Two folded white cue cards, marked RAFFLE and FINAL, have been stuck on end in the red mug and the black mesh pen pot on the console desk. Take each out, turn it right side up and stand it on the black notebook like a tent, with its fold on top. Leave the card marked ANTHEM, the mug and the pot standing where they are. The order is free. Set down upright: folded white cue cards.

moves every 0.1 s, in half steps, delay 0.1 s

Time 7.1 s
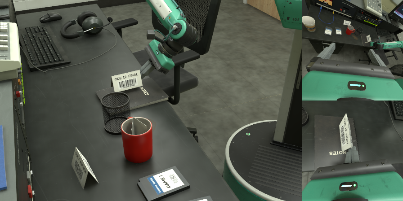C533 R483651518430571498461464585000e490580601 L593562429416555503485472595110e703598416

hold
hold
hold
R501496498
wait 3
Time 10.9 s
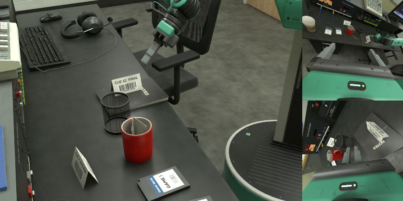C533 R489624492442569456511560579012e490571602 L593562429416555503485472595110e703598416

R493468416437532435500
R493474422445530432500
R494480430456526437500
R496484435464522443500e502586466
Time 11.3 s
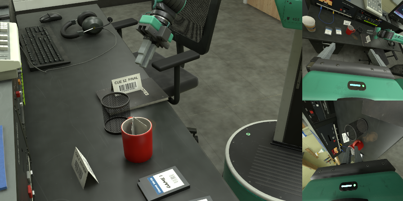C533 R488617474461567437559571539012e489576600 L593562429416555503485472595110e703598416

R495492437469522441500e513632456
R492500435475522434500e527662433
R492506429478522431500e544676406
R494518425483522434500e562674379
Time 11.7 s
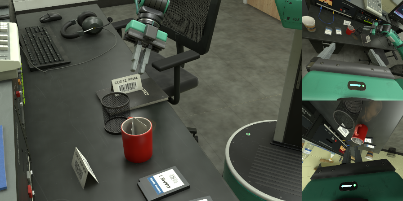C533 R486616460480565427591541512012e492601590 L593562429416555503485472595110e703598416

R497530429489520441500e575650369
R500530445494512464500e565602398
R501524468e545556437
R500512489e522524470
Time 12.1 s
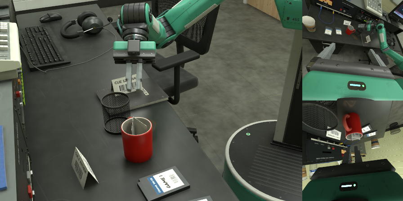C533 R485621445498563423600500497012e505632566 L593562429416555503485472595110e703598416

R501502498
hold
hold
R502498481e511510465
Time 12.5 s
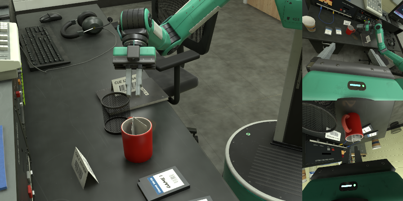C533 R485623443497563423600501497012e508635563 L593562429416555503485472595110e703598416

R499502462e524520436
R497510446501498498500e535526415
R497516442e531518420
R499524447e521508444
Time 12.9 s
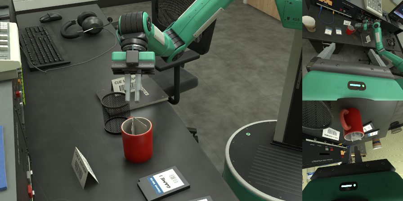C533 R484625436498564423600500497012e513639552 L593562429416555503485472595110e703598416

R498528460e513502466
R499532478e512504483
R500530491
R503528499
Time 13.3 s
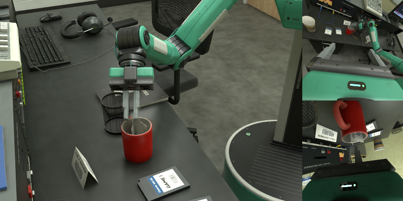C533 R483631427498564423600500498012e516640544 L593562429416555503485472595110e703597416

R502520501
R501510503
hold
hold
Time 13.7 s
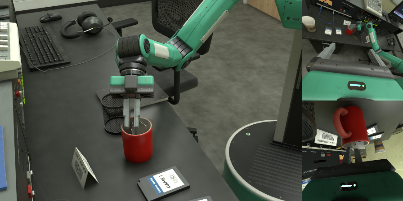C533 R484636426498564423600500498012e518642545 L593562429416555503485472595110e703598416

hold
hold
R502498501502498501488
hold
R502496501500500500500
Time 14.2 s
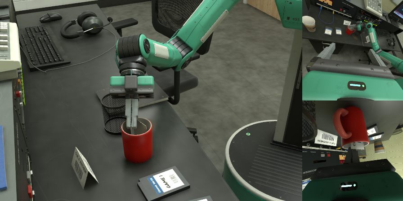C533 R484636426499564423600500498001e518642545 L593562429416555503485472595110e703598416

hold
R502494501
R501480503
R501458503
R502432501
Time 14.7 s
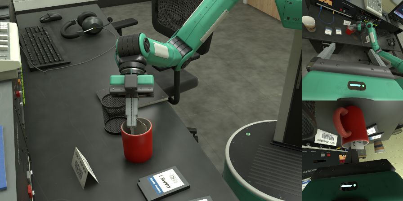C533 R484635426499564423600500498000e518641545 L593562429416555503485472595110e703598416

R502412501
R502396501e483468455
R503396508500498504500e490470449
R509416535502488525500e480476491
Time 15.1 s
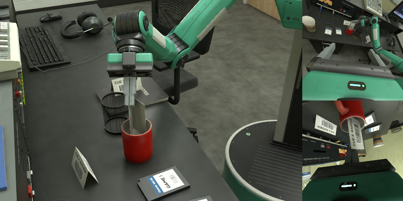C533 R483617426498564423600500498000e514635538 L593562429416555503485472595110e703598416

R511444568507476549500
R511474590512466567500
R513496595518460578500
R514512596523456582500
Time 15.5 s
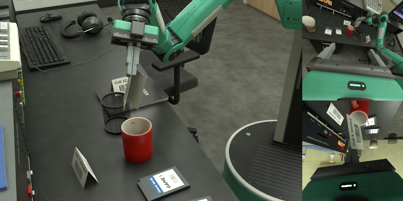C533 R485604439490566425594531514000e507631546 L593562429416555503485472595110e703598416

R514520598528454580500
R515530600532454575500e469448635
R515536600536454573500e474434637
R515544600540452572500e480422633
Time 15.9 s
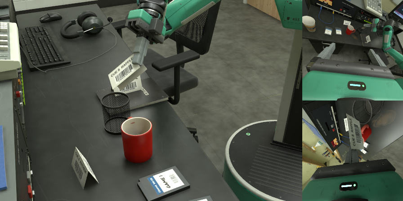C533 R487609460473568432551570550000e500623574 L593562429416555503485472595110e703598416

R515554599544452568500e497436615
R516564592544456559500e515462599
R515570585540460553500e536498582
R513582576537464545500e540506572
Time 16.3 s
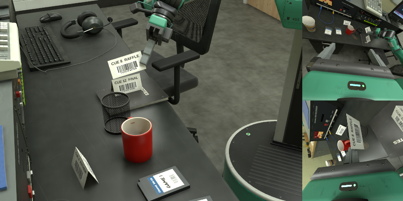C533 R490620481460571441493561579000e499610600 L593562429416555503485472595110e703598416

R510592566533470534500e537500565
R507592549522482520500e535506548
R506588531509494509500e536522533
R503568517e528526517
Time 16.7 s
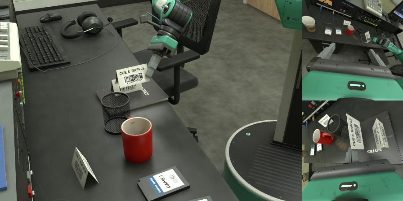C533 R492639495454572448461537585000e508612615 L593562429416555503485472595110e703598416

R503546508e518520508
R503522503
hold
hold
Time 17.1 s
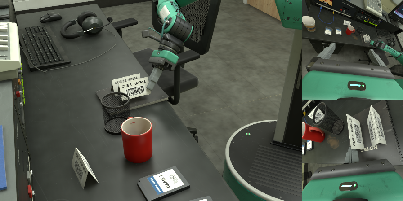C533 R492650497453572448461535585000e513616618 L593562429416555503485472595110e703598416

hold
R502500501
R502504501498502499500
R502508501
R502510501
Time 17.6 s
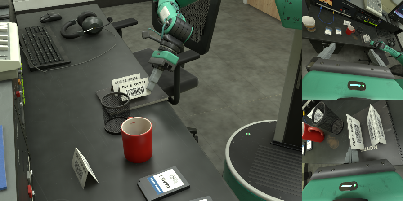C533 R492651497453572449461536585000e513616618 L593562429416555503485472595110e703598416

R502510501
R502508501
R502508501
R502508501
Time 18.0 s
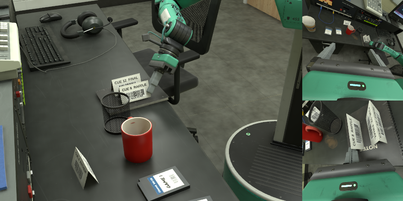C533 R492654497453572449462536585000e514618618 L593562429416555503485472595110e703598416

R502510501
R502498501
hold
hold
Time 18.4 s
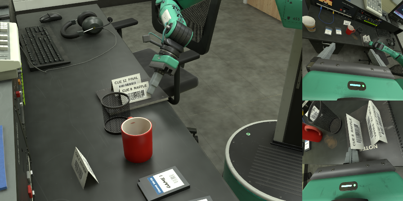C533 R492654497453572449461536585000e515618618 L593562429416555503485472595110e703598416

hold
hold
hold
R502498501500500500512
hold
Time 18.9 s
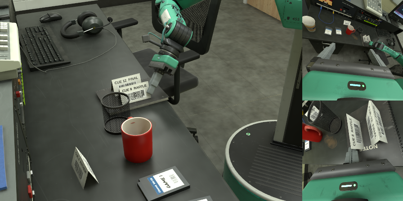C533 R492654497453572448462536585000e515618618 L593562429416555503485472595110e703598416

hold
hold
R511496505
R526494511
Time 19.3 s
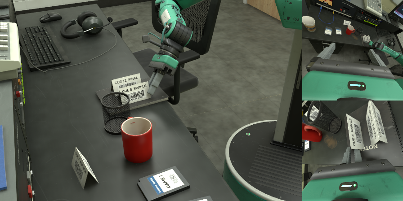C533 R492654497453572449462536585012e515618618 L593562429416555503485472595110e703598416

R539482520
R549460524
R548450521e498486510
R535456515
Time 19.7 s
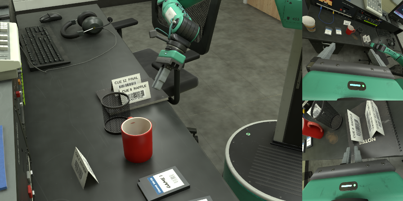C533 R500650500453572448461536585012e517618621 L593562429416555503485472595110e703598416

R518470508
R507486503
hold
hold
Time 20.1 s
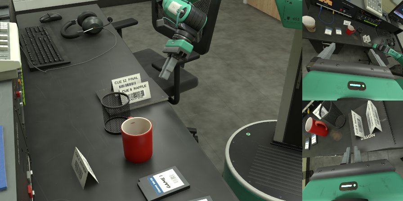C533 R504644502453572449462536585012e516616622 L593562429416555503485472595110e703598416

R503474503504500495540
R503448503508500492540
R502428501512500488540e442450463
R502420501515500485540
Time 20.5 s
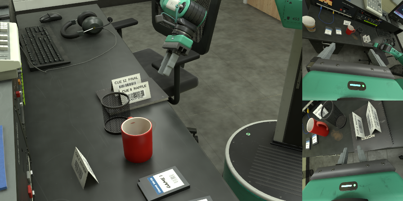C533 R504639503455575451463535586042e513614620 L593562429416555503485472595110e703598416

R504428502515500487540
R505448504510500493529
R503472503503500497500
hold
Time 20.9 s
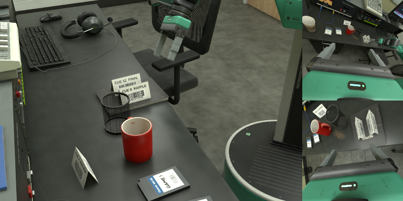C533 R505624503462583458465529589110e502603612 L593562429416555503485472595110e703598416

hold
R502498501
hold
hold
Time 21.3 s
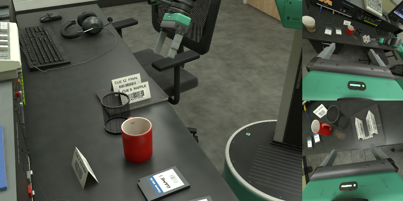C533 R505623503463583458466529589110e501603612 L593562429416555503485472595110e703598416

hold
hold
hold
hold
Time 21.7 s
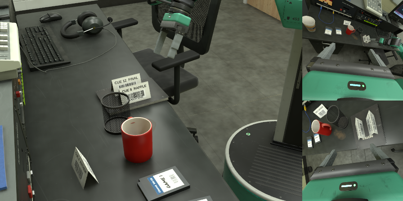C533 R505623503463583458465529589110e501603612 L593562429416555503485472595110e703598416

done
